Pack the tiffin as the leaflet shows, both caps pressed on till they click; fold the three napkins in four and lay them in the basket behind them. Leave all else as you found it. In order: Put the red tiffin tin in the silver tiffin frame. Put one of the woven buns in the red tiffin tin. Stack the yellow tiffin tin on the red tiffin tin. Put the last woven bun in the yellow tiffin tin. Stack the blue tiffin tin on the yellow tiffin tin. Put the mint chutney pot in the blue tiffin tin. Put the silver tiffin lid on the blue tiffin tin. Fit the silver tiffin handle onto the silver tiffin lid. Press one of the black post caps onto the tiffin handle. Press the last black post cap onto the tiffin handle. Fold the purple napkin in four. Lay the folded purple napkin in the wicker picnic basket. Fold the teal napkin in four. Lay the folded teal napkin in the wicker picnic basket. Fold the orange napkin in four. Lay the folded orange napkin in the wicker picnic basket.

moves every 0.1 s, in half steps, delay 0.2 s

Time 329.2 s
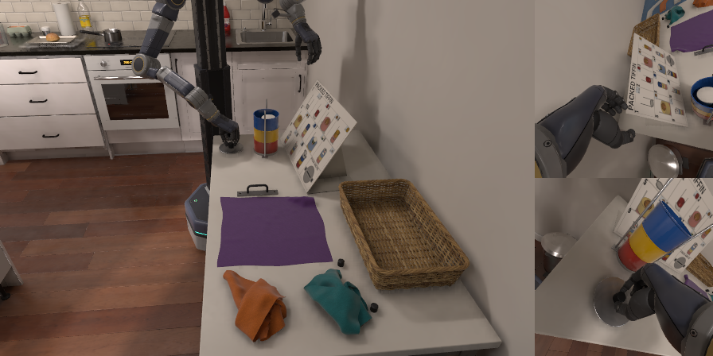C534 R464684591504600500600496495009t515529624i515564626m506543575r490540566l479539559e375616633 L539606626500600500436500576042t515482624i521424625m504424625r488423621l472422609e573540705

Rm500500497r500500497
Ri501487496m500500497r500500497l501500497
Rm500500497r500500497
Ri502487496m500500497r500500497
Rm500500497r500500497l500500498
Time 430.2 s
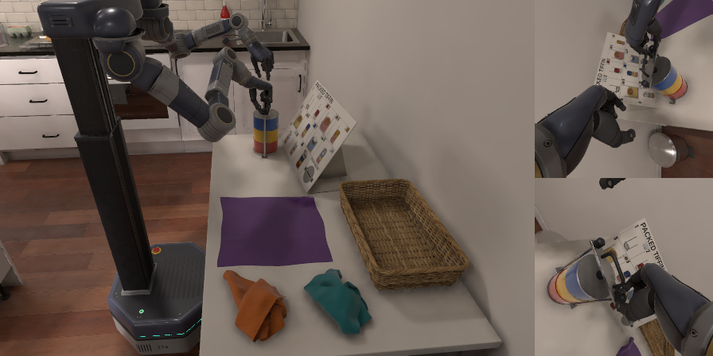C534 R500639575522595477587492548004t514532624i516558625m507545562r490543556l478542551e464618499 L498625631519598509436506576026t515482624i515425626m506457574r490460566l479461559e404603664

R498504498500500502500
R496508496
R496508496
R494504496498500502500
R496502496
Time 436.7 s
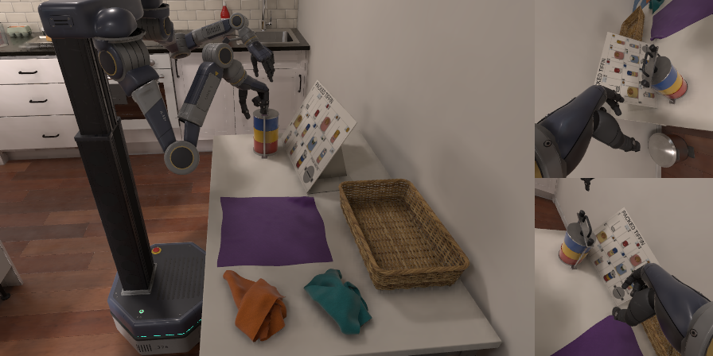C534 R492620526510599496577495564026t515518624i515575626m506544574r490541566l479539559e444628465 L498625631519598509436506576082t515507624i520399626m505421623r490460566l479461559e404603664

Lt500501500
hold
Lm500499500
Rt500499500i500502500
Rt500493501i501510501m500501510
Rt500482502i501519501m499513534
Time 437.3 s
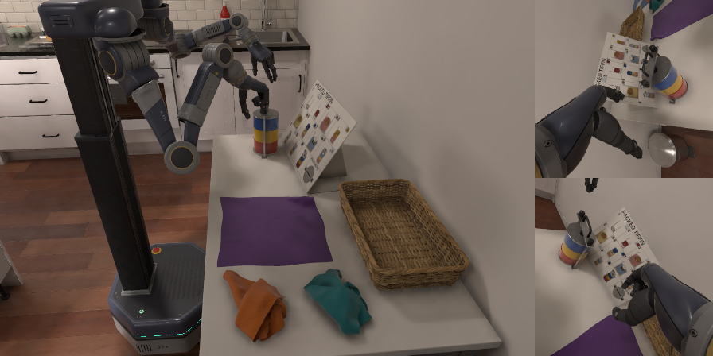C534 R492620526510599496577495564026t515518624i515575626m506544574r490541566l479539559e444628465 L498625631519598509436506576096t515512623i524394624m507394625r490460566l479461559e404603664

Rt500475499i505524499m499543547
Rt500477497i506520497m500557537
Rt500486497i507512498m501543516
Ri504505499m501524502
Rm501510500
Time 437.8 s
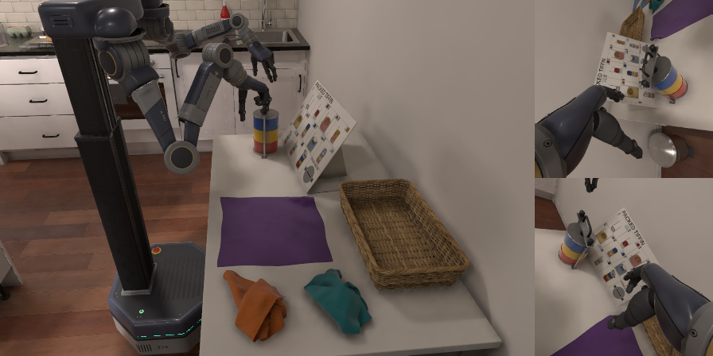C534 R492620526510599496577495564081t515494624i520601625m505581623r490541566l479539559e444628465 L498625631519598509436506576096t515512623i524394624m507393625r490460566l479461559e404603664

hold
hold
Rm500501500
Rt500501500 L498498496m500501500
R502498498502502500500 L501496494500496500500
R506498495502506500500t500502501i500498501m500497500 L503494488498492502500t500496501i500504501
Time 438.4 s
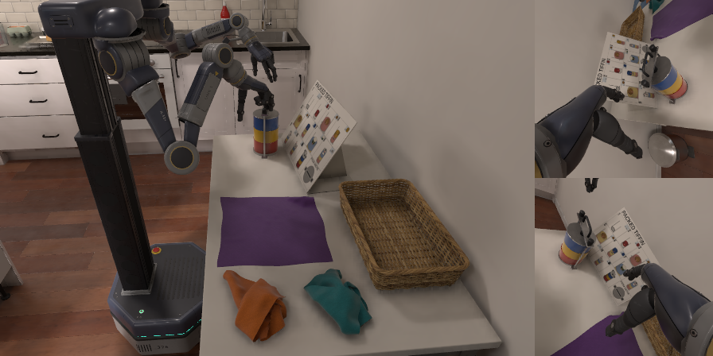C534 R492620526510599496577495564096t515488623i524606624m506606626r490541566l479539559e444628465 L498625631519598509436506576096t515512623i524394624m507393625r490460566l479461559e404603664

R513496491502512502500 L506490480498488502500t500491503i500506502m500503501r500500498l500500499
R519494490502516502500t500504501i500496501m500496500 L506488472496482504500t500495501i500504501m500505500r500501500l500501500
R523494488502518502500t500506502i500498501m500501500 L509486469496480506500r500500501
R523494488502520502500t500513502i500496501m500497500r500500499l500500499 L511484469496478504500t500498500i500503500m500503500r500500501l500500501
R523494488502520502500t500503500i500496500m500496500r500499500l501500500 L511484469496478504500t500499501i500499500m499500500
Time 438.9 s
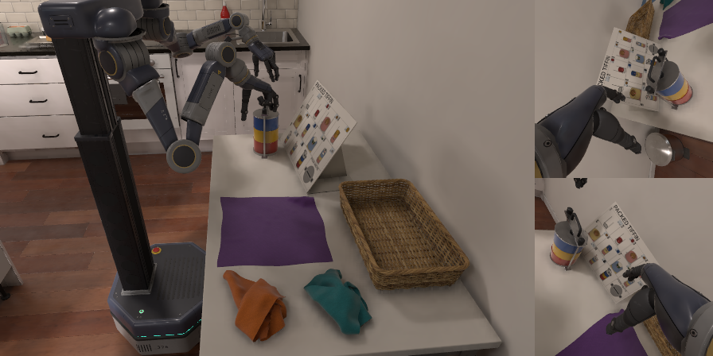C534 R496620525508600497583495556096t515491624i524602625m506603626r490541566l479539559e446627465 L500623626515598508427506568092t515506625i524400626m507398626r490460566l479461559e406602664

R525492486502520502500t500502500i500496500 L509484467496478506500t500493502i500502501m500503500r500500499l500499499
R525492488502520502500t500499499i500497499m500496500r500500501l500500501 L509484467496478506500t499500500i500502500r499500500l501500500
R523494488502520502500t500502500i500496500m500496500 L511484469496478504500t500495499i500508500m500504500r499500500e530482503
R523494486502520502500t500503500i500496500m500496500 L509486469494478503500t500502499i500506499m500504500r500500501
R523492488502520502500t500503500i500495500m500495500 L509486467494478503500t500494499i500506499m500504500
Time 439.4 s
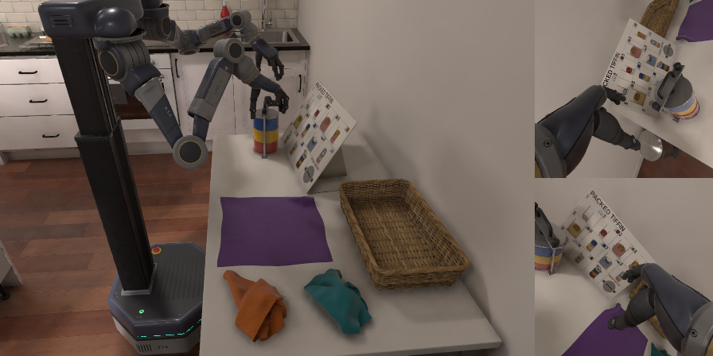C534 R503618522505600498592497539084t515498625i524596625m506598626r490540566l479539560e450624466 L503619618509599507414504551085t515502626i524403627m506402626r490460566l479461559e414599664

R523494488502520502500t500503500i500496500m500495500 L509484467496478506500t500498499i500502499m500504499
R525494488502520502500t500503500i500496500m500495500 L511484469496478506500t500492500i500503500m500505500r500500499
R525494488502520502500t500503500i500496500m500495500 L511484469496476504500t500496500i500503500m500505500
R521492488502518502500i500496500m500495500 L509486471496478504500t500495500i500505500m500505500
R519494490502516500500t500503500i500496500m500495500 L506488472496482504500i500504500m500505500
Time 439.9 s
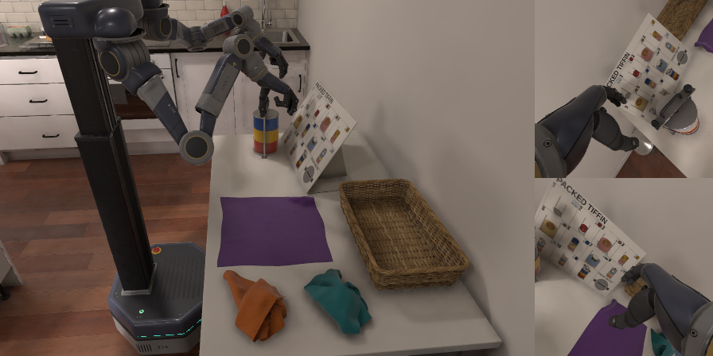C534 R510617519501600499598499521072t515503625i523590626m506590626r490540566l479539560e454621467 L506615609503600503405502532071t515496625i523411625m506408625r490460566l479461560e423595663

R515496491502512500500i500496500m500496500 L506490478498486504500t500497500i500503500m500505500
R509496493500508500500t500503500 L503492486498490502500t500495500i500503500m500503500l500500499
R502496496500504500500 L499496492t500487499i500507500m500506499r500500497l500500498
R498498500500502500500t500503500 Lt500497500i500502500m500502500r500499500l499500500
Rt500503500 L498498498500500500500t500503500i500498500m500500501r500500501l500500501
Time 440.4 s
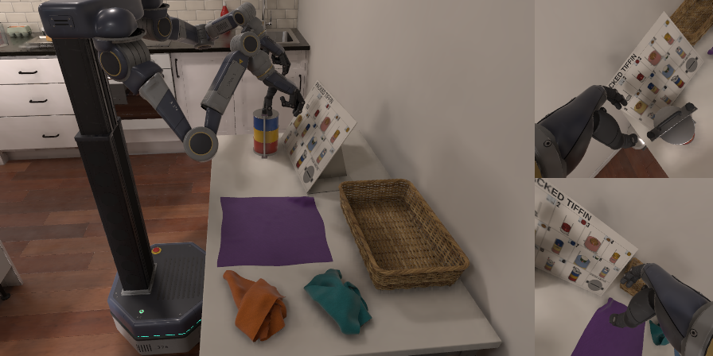C534 R515616517500600500600500509063t515506625i523584625m506584626r490540566l479539560e457619468 L508613604500600500402500518059t515489625i523416625m506415625r490460566l479461559e431592661

Rt500504500i500497500m500497499r500500499l500500499 L498498500m500498501
R498500498t500501500i501500500m500500499 Li500498500m500499500
Rt500504500i500498500m500498500 B499498500
Rt500500499i500502500m500501501l501500500 B497491500
Rr500500501 B493481500
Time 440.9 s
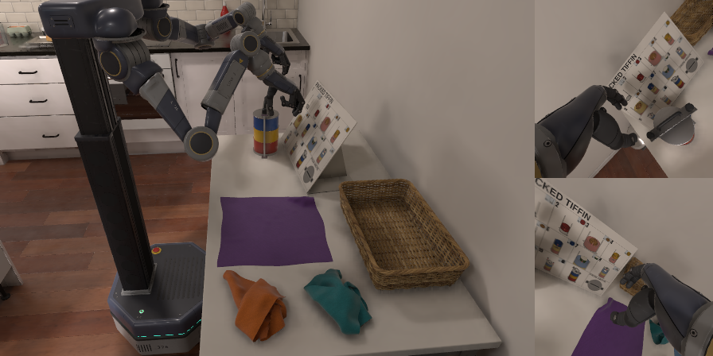C534 R515616517500600500600500509058t515510625i524583625m506583625r490540566l478539559e457619468 L508613604500600500402500518058t515490624i523416625m506416625r490460566l479461560e432592661

Rt500498500 B490471500
B487462500
B484454501
B481448501
B479443500
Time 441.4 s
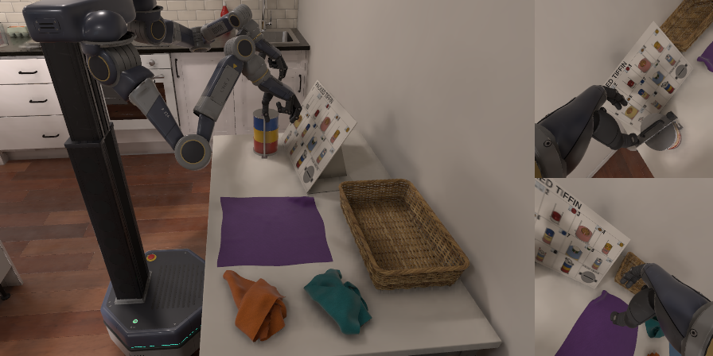C534 R511616502500600500600500509059t515510625i524584625m506583626r490540566l479539559e454619455 L504613589500600500402500518059t515490624i523416625m506416625r490460566l479461560e429592649

B478440500
B478438501
B478437501
B478438500
B479441500
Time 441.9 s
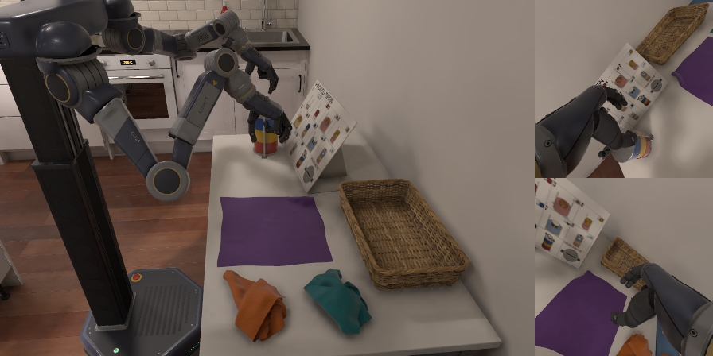C534 R502615469500600500600500509059t515510625i524584625m506583626r490540566l479539559e446619424 L495613556500600500402500518059t515490624i523416625m506416625r490460566l479461560e419592617

B481446500
B483452500
B485459500
B488467501
B491476501
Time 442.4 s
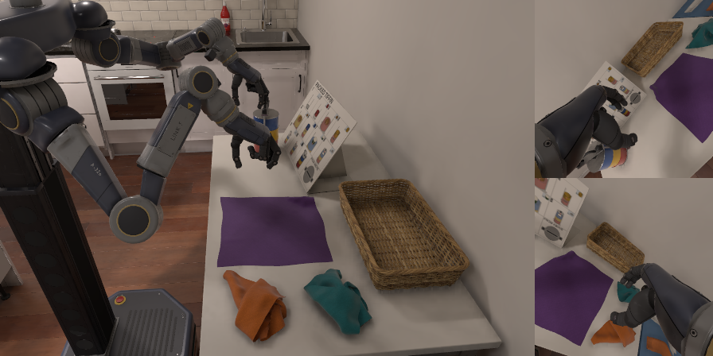C534 R494616437500600500600500509059t515510625i524584625m506583626r490540566l479539559e437619392 L487613525500600500402500518059t515490624i523416625m506416625r490460566l479461560e411592585

B495486500
hold
hold
hold
hold
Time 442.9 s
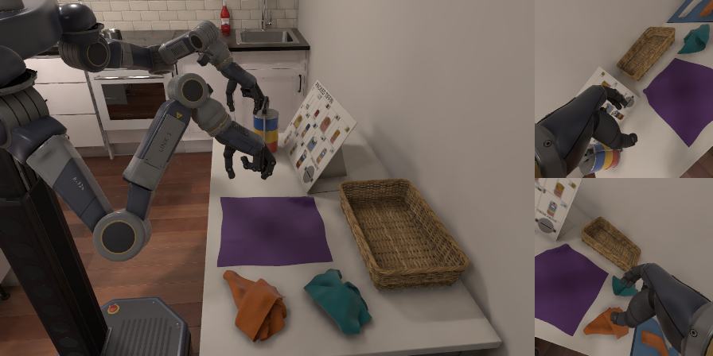C534 R492616429500600500600500509059t515510625i524584625m506583626r490540566l479539559e434619380 L484613516500600500402500518059t515490624i523416625m506416625r490460566l479461560e408592573

hold
hold
hold
hold
hold
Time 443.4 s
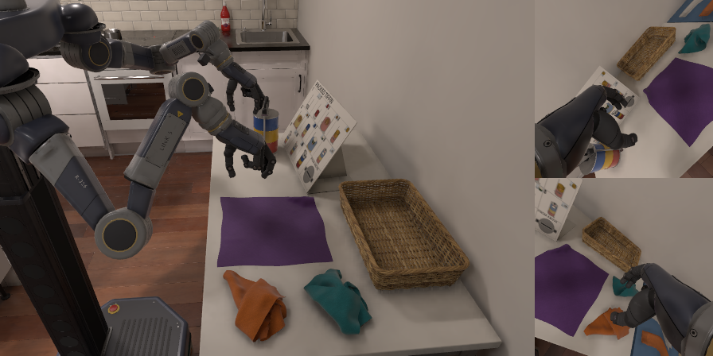C534 R492616429500600500600500509059t515510625i524584625m506583626r490540566l479539559e434619381 L484613516500600500402500518059t515490624i523416625m506416625r490460566l479461560e408592573

R498500500 L498500500
R496508500e500510500 L496508500e502510498
R496522498e502522500 L496522498e502524500
R498536498e502536500 L498536498e502536500
R500546498e498544500 L498544498e500544498
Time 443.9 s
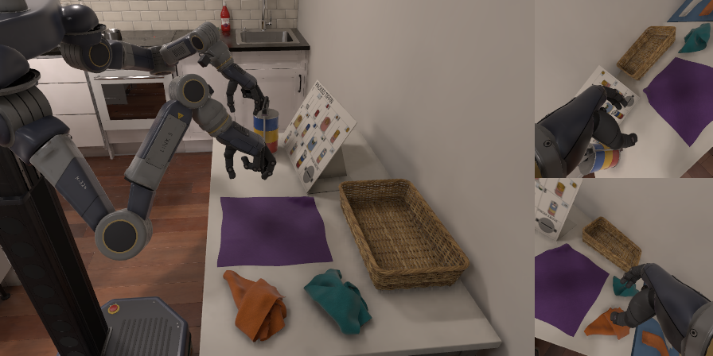C534 R492617429500600500600500509059t515510625i524584625m506583626r490540566l479539559e434620381 L484615517500600500402500518059t515490624i523416625m506416625r490460566l479461560e408593573

R498552500e494548501 L498550500e498550498
R498548500e494546501 L498550500e498548498
R498538500e500540500 L498540500e502540498
R498536498e502538500 L496536500e502538500
R496536498e502538500 L498536498e502538500
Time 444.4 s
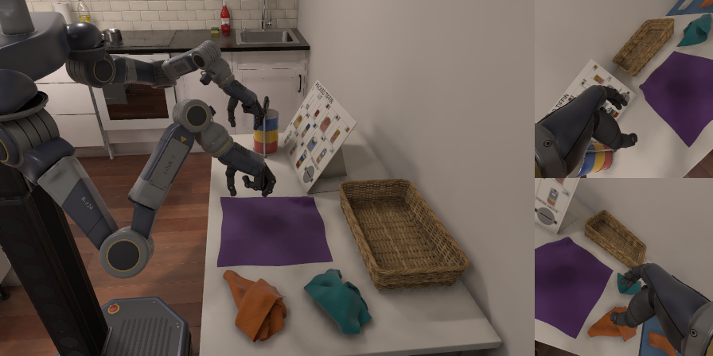C534 R492630429500600500600500509059t515510625i524584625m506583626r490540566l479539559e433632381 L484628516500600500402500518059t515490624i523416625m506416625r490460566l479461560e407605573

R498536498e502538500 L498536498e502538498
R498538500e500538500 L498538500e502540498
R498538500e500538500 L498538500e502540500
R498538500e502538500 L498536500e502538500
R498536498e504538500 L498534500e504538500
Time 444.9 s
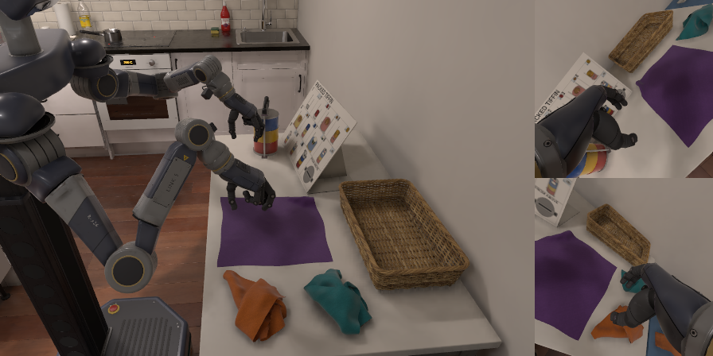C534 R492641429500600500600500509059t515510625i524584625m506583626r490540566l479539559e433642381 L484638516500600500402500518059t515490624i523416625m506416625r490460566l479461560e407616573

R498528498e510534501 L498528498e506534501
R498514500e508520501 L498516498e506520501
hold
hold
hold
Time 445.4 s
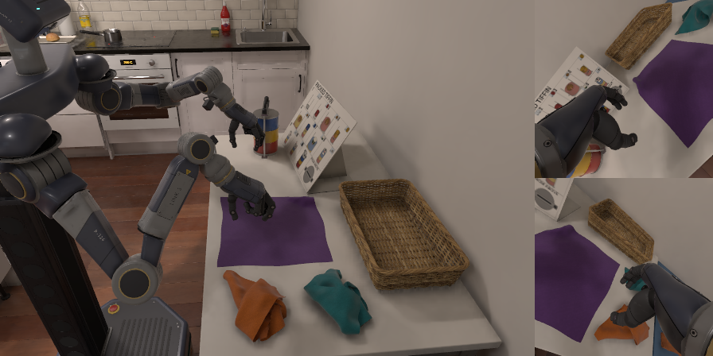C534 R492648429500600500600500509059t515510625i524584625m506583626r490540566l479539559e435651381 L484645517500600500402500518059t515490624i523416625m506416625r490460566l479461560e408625573

hold
hold
R504504498 L504504496
R512508501500498500500t500501500m500499500 L511508491t500499500
R524514504500496500500i500499500 L524514484i500501500m500501500
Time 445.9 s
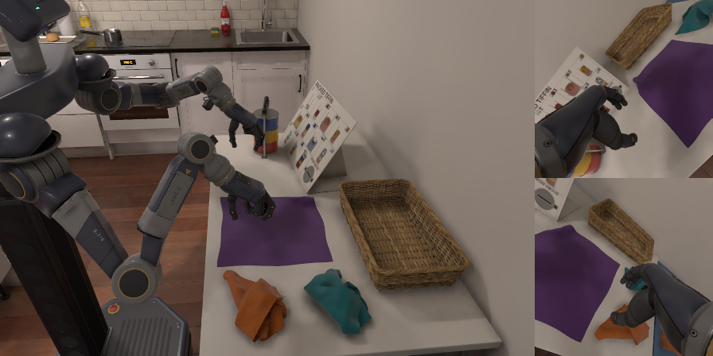C534 R492648429500600500600500509059t515510625i524584625m506583626r490540566l479539559e434651381 L485645516500600500402500517059t515490624i523416625m506416625r490460566l479461560e408625573

R536520505500494500500i500500499 L536520477i501500500m500501500
R546524506500492500500t500505500i500498500m500497499r500500499 L547528472500498500500t500495500i500502500m500502500r500500499l500500499
R552528507500492500500t500503500i500497500m500498500r499500500 L553530469500498500500t500498500i500503500m500502500r500499500l501500500
R554528507500492500500t500506499i500496500m500496499r500500499 L553530467t500495500m500503500
R551528509500492500500t500501500m500499500r499500500 L553530467500498500500t499500500i500502500r500500501e545498466
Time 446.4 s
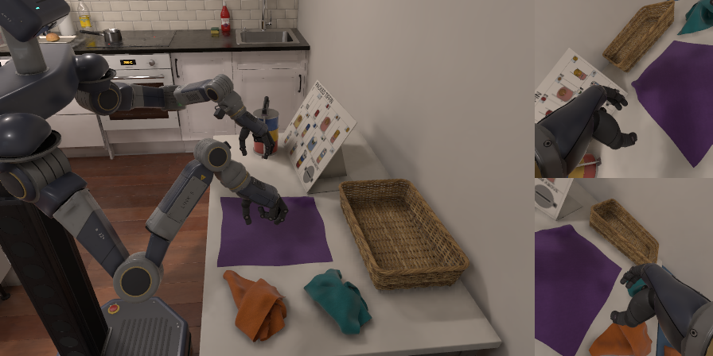C534 R502653431499600500599501514055t515512625i524583625m506581625r490540566l479539559e435651381 L494651511500600500401500517055t515487624i524417625m506418625r490460566l479461559e414626569

R551528509500492498500t500504500i500498500m500497500r500500499 L555530469t500496500i500502500r500501500e543496466
R553528509500492498500t500499500i500500501m501500500r500500501 L555530469t500501500i500501500
R553528509500492500500i500499500 L553530467t500496500i500502500m500503500r500500499l500500499
R553528509502492500500t500499500i500499500m501500500 L553530467500498500500t500501500i500501500m500501500r500499500l499500500
R551528509502492498500t500505500i500498500m500497500r500500499 L555530469t500496500i500503500m500502500r500500499l500500499
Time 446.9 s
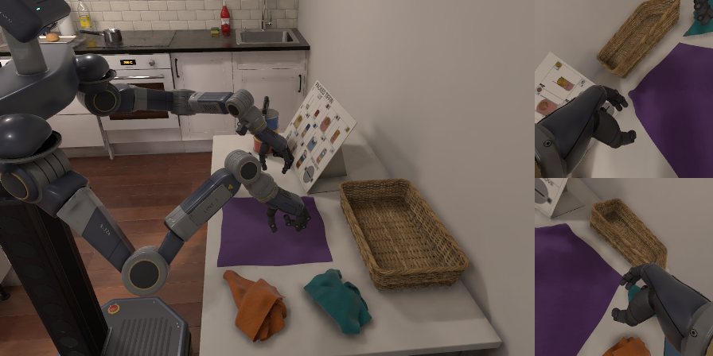C534 R517662433499600499598502522048t515516624i524580626m507578625r490540566l479539559e439649384 L510660502499600500401499516049t515484625i524420626m506420625r490460566l479461560e426626559

R552528507500492498500t500502500i500498500m499498500r500500499 L555530469t500501500i500501500r500500501l500500501
R547534508500492500500t500505500i500497500m499498500e521478514 L551534470500498498500t500495499i500502499m500503499r500500499l501500500
R544540506500494500500t500499500i500499500m499500500 L549540474t500501500i500501500m500501500r500500501
R536546505500496498500 L544548484e524502454
R530550505 L535554493e518506461
